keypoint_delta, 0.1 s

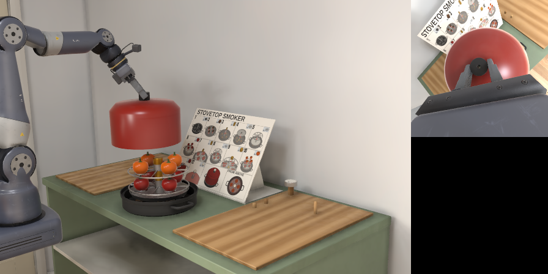R -219 202 1716, 57 81 10, 16 2 -99, 37. Base. Camera 562, -1 20 98, 100 3 0

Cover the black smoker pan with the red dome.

R521500449506501477495501502
